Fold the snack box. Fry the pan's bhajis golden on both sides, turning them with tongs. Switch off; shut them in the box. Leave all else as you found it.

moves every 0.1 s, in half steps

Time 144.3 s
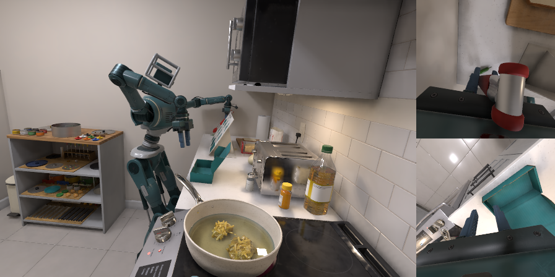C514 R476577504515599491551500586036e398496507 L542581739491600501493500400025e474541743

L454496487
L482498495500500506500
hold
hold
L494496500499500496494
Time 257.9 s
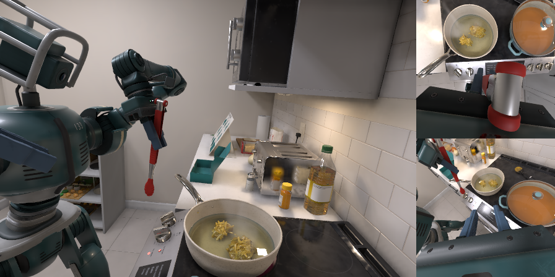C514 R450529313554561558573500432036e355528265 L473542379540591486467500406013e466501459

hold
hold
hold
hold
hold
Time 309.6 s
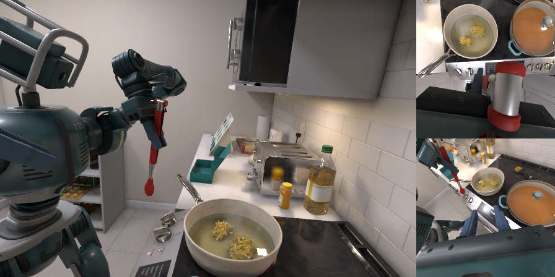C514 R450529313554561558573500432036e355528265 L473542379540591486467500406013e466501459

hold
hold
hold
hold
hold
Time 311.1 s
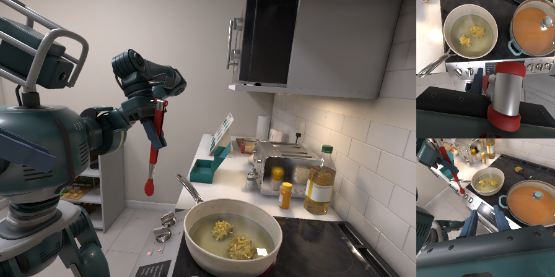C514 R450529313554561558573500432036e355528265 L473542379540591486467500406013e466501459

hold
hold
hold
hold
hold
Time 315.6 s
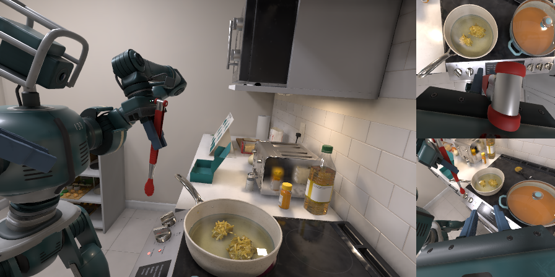C514 R450529313554561558573500432036e355528265 L473542379540591486467500406013e466501459

hold
hold
hold
hold
hold
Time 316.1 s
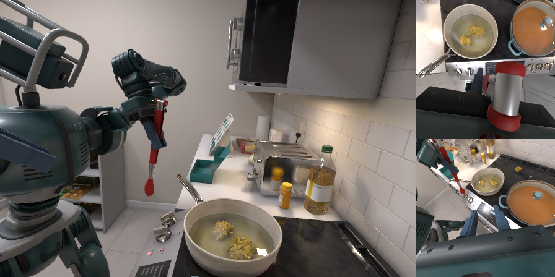C514 R450529313554561558573500432036e355528265 L473542379540591486467500406013e466501459

hold
hold
hold
hold
hold
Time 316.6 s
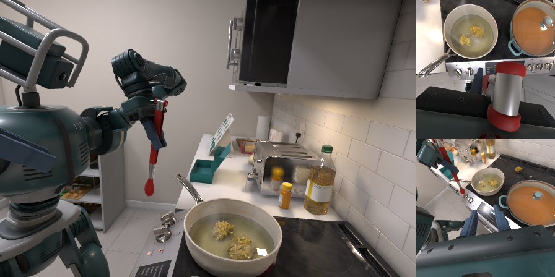C514 R450529313554561558573500432036e355528265 L473542379540591486467500406013e466501459

hold
hold
hold
hold
hold
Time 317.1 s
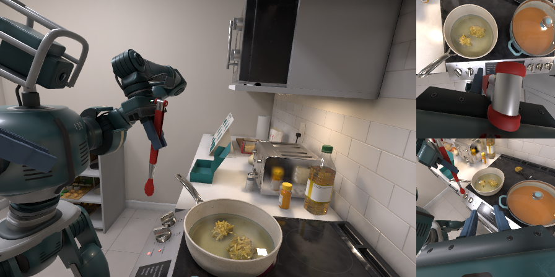C514 R450529313554561558573500432036e355528265 L473542379540591486467500406013e466501459

hold
hold
hold
hold
hold
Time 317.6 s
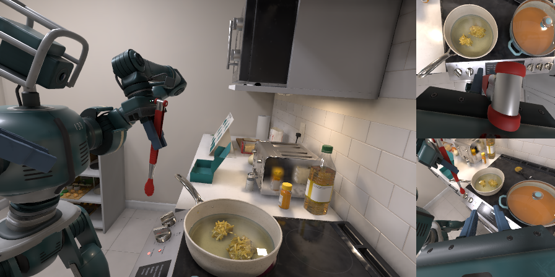C514 R450529313554561558573500432036e355528265 L473542379540591486467500406013e466501459

hold
hold
hold
hold
hold
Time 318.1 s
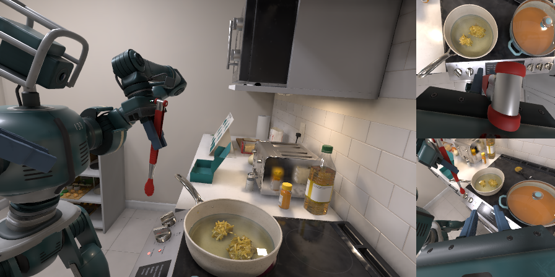C514 R450529313554561558573500432036e355528265 L473542379540591486467500406013e466501459

hold
hold
hold
hold
hold
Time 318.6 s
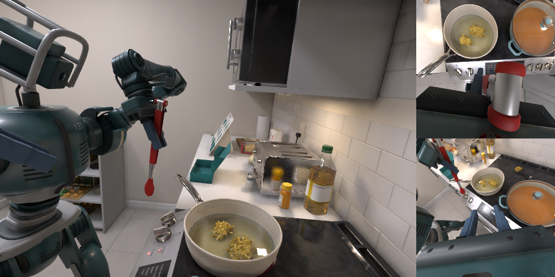C514 R450529313554561558573500432036e355528265 L473542379540591486467500406013e466501459

hold
hold
hold
hold
hold
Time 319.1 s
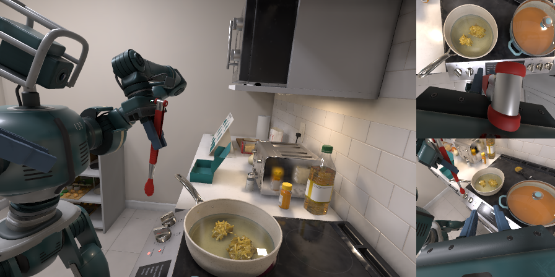C514 R450529313554561558573500432036e355528265 L473542379540591486467500406013e466501459

hold
hold
hold
hold
hold
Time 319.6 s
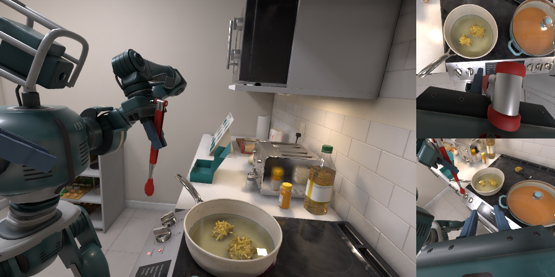C514 R450529313554561558573500432036e355528265 L473542379540591486467500406013e466501459

hold
hold
hold
hold
hold
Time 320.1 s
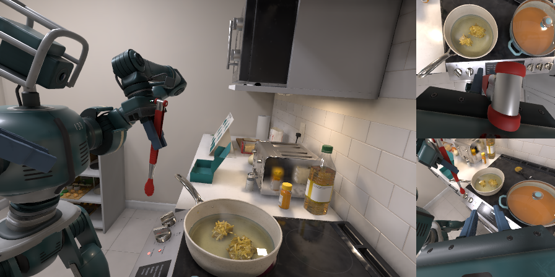C514 R450529313554561558573500432036e355528265 L473542379540591486467500406013e466501459

hold
hold
hold
hold
hold
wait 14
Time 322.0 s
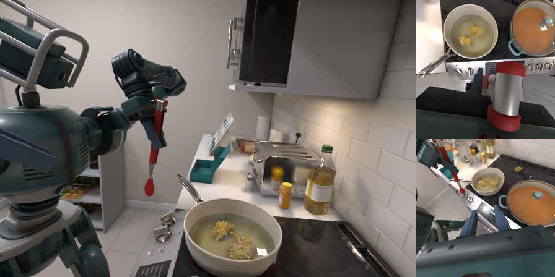C514 R450529313554561558573500432036e355528265 L473542379540591486467500406013e466501459

hold
hold
hold
hold
hold
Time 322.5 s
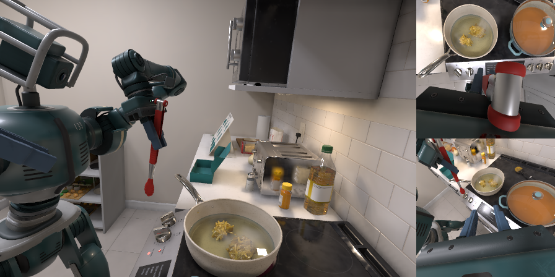C514 R450529313554561558573500432036e355528265 L473542379540591486467500406013e466501459

hold
hold
hold
hold
hold
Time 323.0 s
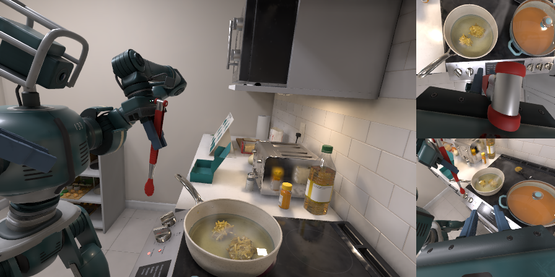C514 R450529313554561558573500432036e355528265 L473542379540591486467500406013e466501459

hold
hold
hold
hold
hold
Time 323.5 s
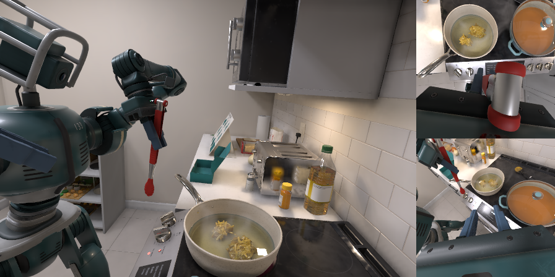C514 R450529313554561558573500432036e355528265 L473542379540591486467500406013e466501459

hold
hold
hold
hold
hold
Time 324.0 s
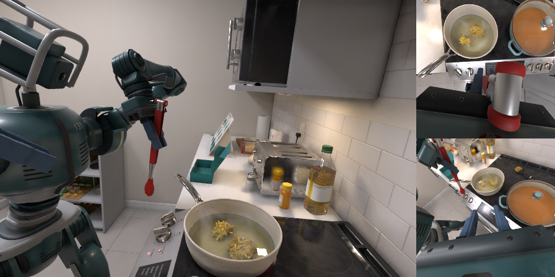C514 R450529313554561558573500432036e355528265 L473542379540591486467500406013e466501459

hold
hold
hold
hold
hold
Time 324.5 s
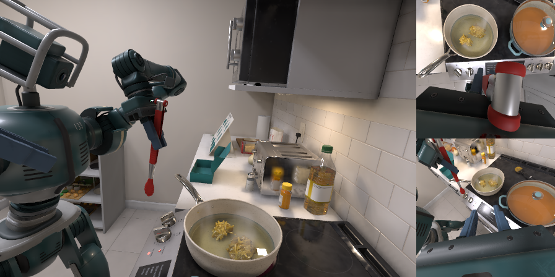C514 R450529313554561558573500432036e355528265 L473542379540591486467500406013e466501459

hold
hold
hold
hold
hold
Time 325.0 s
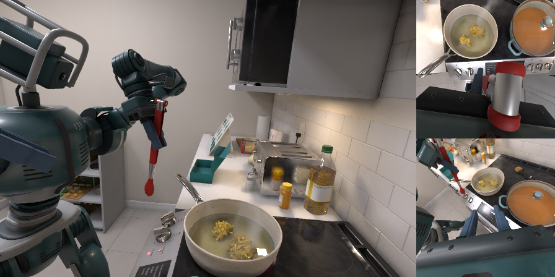C514 R450529313554561558573500432036e355528265 L473542379540591486467500406013e466501459

hold
hold
hold
hold
hold
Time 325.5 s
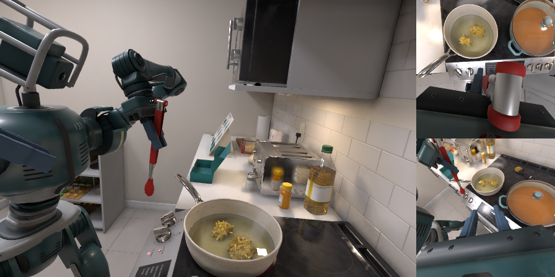C514 R450529313554561558573500432036e355528265 L473542379540591486467500406013e466501459

hold
hold
hold
hold
hold
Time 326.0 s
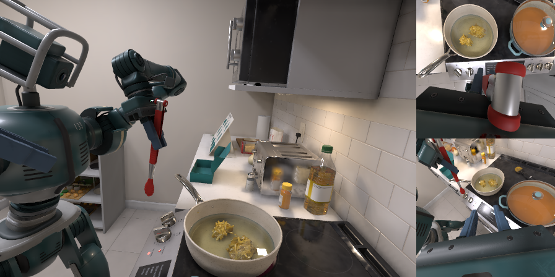C514 R450529313554561558573500432036e355528265 L473542379540591486467500406013e466501459

hold
hold
hold
hold
hold
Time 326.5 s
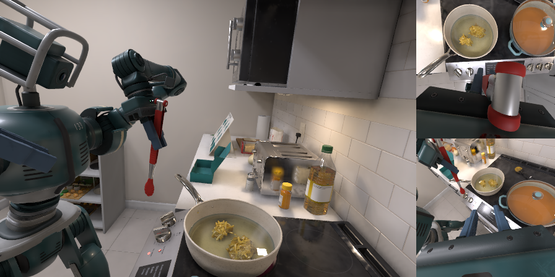C514 R450529313554561558573500432036e355528265 L473542379540591486467500406013e466501459

hold
hold
hold
hold
hold
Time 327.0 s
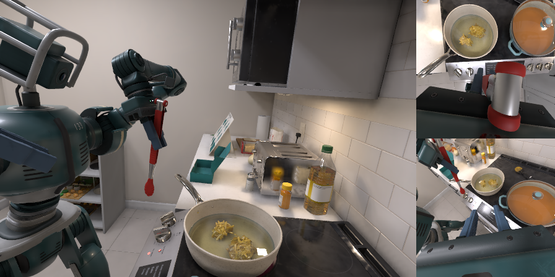C514 R450529313554561558573500432036e355528265 L473542379540591486467500406013e466501459

hold
hold
hold
hold
hold
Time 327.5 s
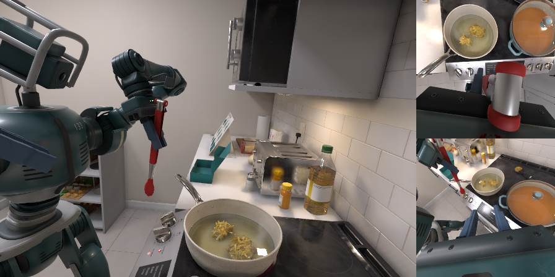C514 R450529313554561558573500432036e355528265 L473542379540591486467500406013e466501459

hold
hold
hold
hold
hold
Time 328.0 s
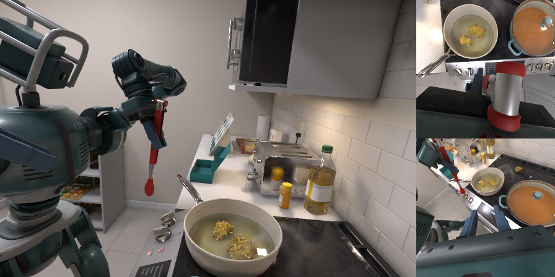C514 R450529313554561558573500432036e355528265 L473542379540591486467500406013e466501459

hold
hold
hold
hold
hold
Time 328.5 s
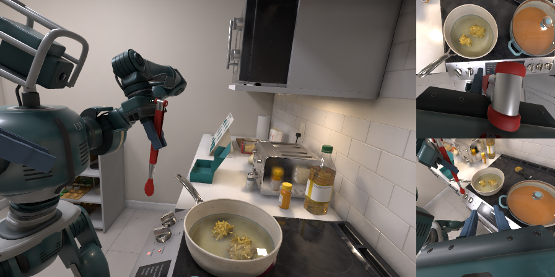C514 R450529313554561558573500432036e355528265 L473542379540591486467500406013e466501459

hold
hold
hold
hold
hold
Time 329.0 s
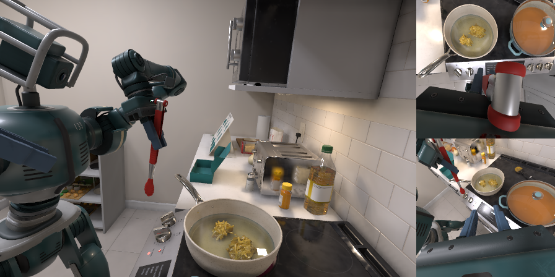C514 R450529313554561558573500432036e355528265 L473542379540591486467500406013e466501459

hold
hold
hold
hold
hold
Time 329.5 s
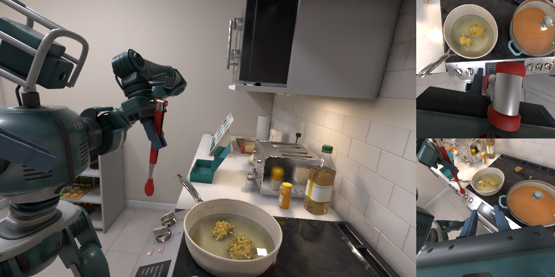C514 R450529313554561558573500432036e355528265 L473542379540591486467500406013e466501459

hold
hold
hold
hold
hold
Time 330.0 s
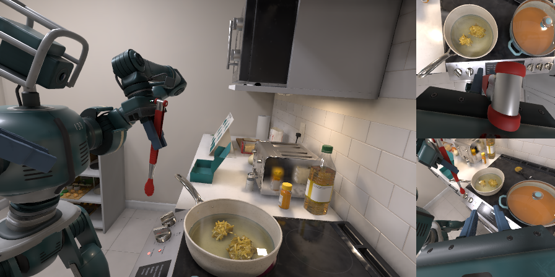C514 R450529313554561558573500432036e355528265 L473542379540591486467500406013e466501459

hold
hold
hold
hold
hold
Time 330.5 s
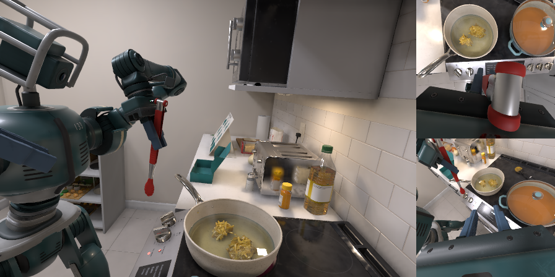C514 R450529313554561558573500432036e355528265 L473542379540591486467500406013e466501459

hold
hold
hold
hold
hold
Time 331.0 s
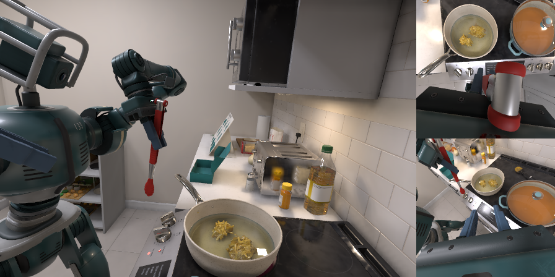C514 R450529313554561558573500432036e355528265 L473542379540591486467500406013e466501459

hold
hold
hold
hold
hold
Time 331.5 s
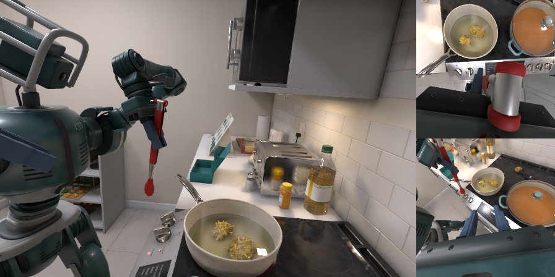C514 R450529313554561558573500432036e355528265 L473542379540591486467500406013e466501459

hold
hold
hold
hold
hold
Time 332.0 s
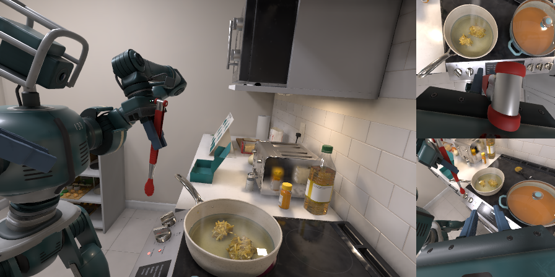C514 R450529313554561558573500432036e355528265 L473542379540591486467500406013e466501459

hold
hold
hold
hold
hold
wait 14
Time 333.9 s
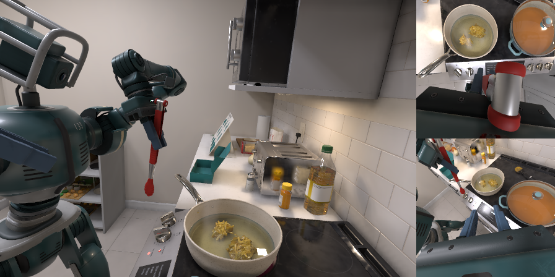C514 R450529313554561558573500432036e355528265 L473542379540591486467500406013e466501459

hold
hold
hold
hold
hold
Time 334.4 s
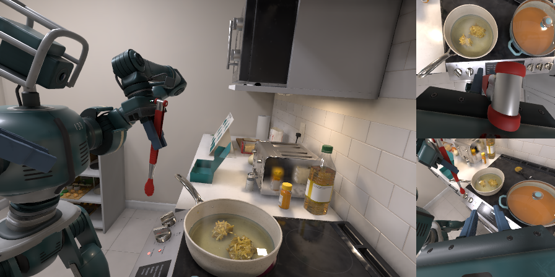C514 R450529313554561558573500432036e355528265 L473542379540591486467500406013e466501459

hold
hold
hold
hold
hold
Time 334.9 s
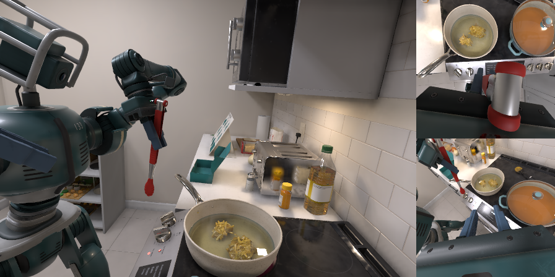C514 R450529313554561558573500432036e355528265 L473542379540591486467500406013e466501459

hold
hold
hold
hold
hold
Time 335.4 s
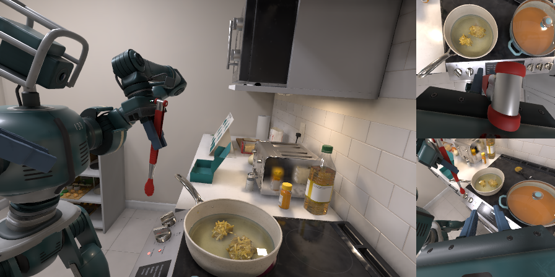C514 R450529313554561558573500432036e355528265 L473542379540591486467500406013e466501459

hold
hold
hold
hold
hold
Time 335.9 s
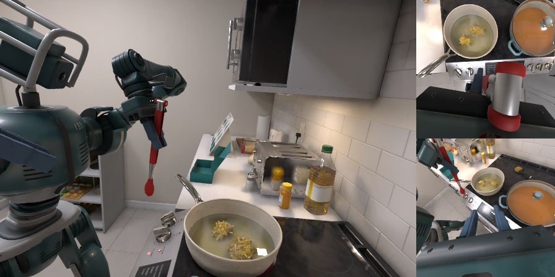C514 R450529313554561558573500432036e355528265 L473542379540591486467500406013e466501459

hold
hold
hold
hold
hold
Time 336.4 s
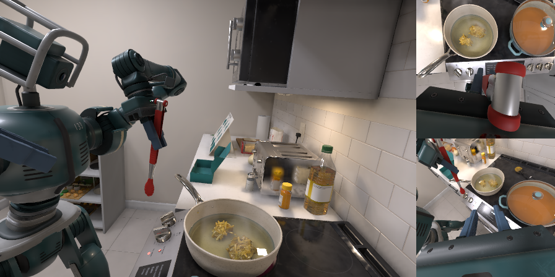C514 R450529313554561558573500432036e355528265 L473542379540591486467500406013e466501459

hold
hold
hold
hold
hold
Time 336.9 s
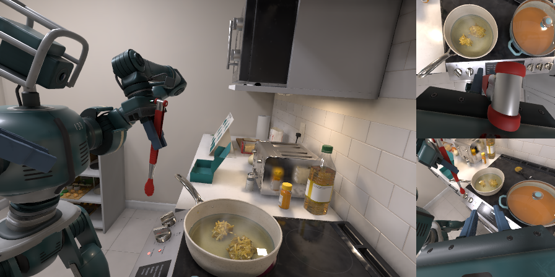C514 R450529313554561558573500432036e355528265 L473542379540591486467500406013e466501459

hold
hold
hold
hold
hold
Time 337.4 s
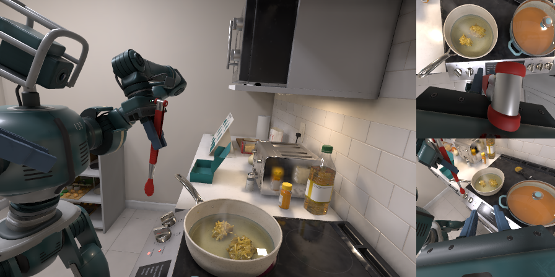C514 R450529313554561558573500432036e355528265 L473542379540591486467500406013e466501459

hold
hold
hold
hold
hold
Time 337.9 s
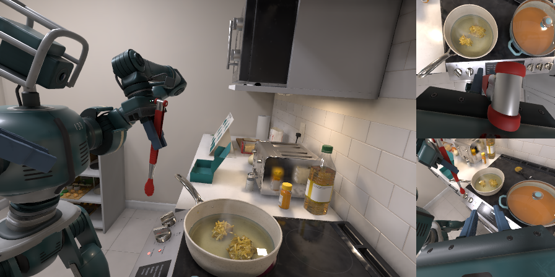C514 R450529313554561558573500432036e355528265 L473542379540591486467500406013e466501459

hold
hold
hold
hold
hold
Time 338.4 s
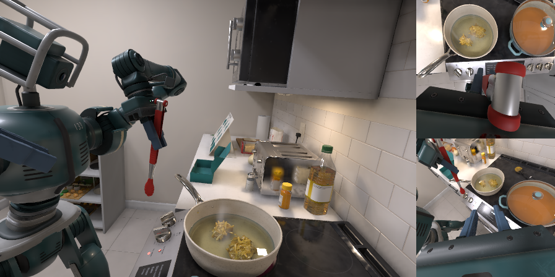C514 R450529313554561558573500432036e355528265 L473542379540591486467500406013e466501459

hold
hold
hold
hold
hold
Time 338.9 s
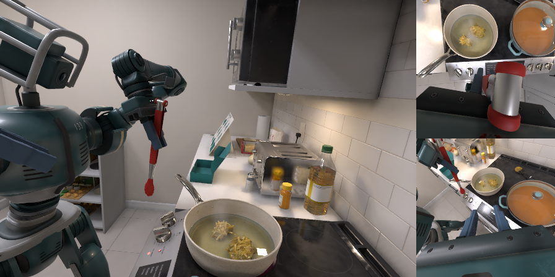C514 R450529313554561558573500432036e355528265 L473542379540591486467500406013e466501459

hold
hold
hold
hold
hold
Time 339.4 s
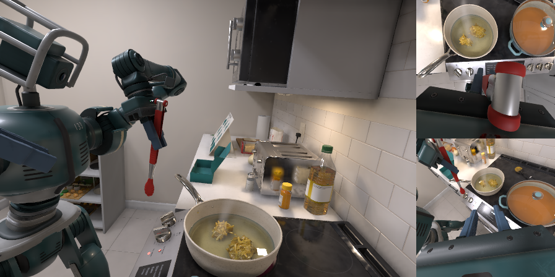C514 R450529313554561558573500432036e355528265 L473542379540591486467500406013e466501459

hold
hold
hold
hold
hold
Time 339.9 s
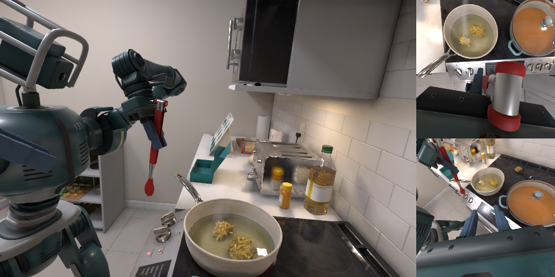C514 R450529313554561558573500432036e355528265 L473542379540591486467500406013e466501459

hold
hold
hold
hold
hold
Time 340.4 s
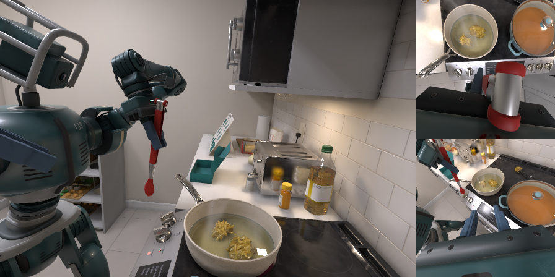C514 R450529313554561558573500432036e355528265 L473542379540591486467500406013e466501459

hold
hold
hold
hold
hold
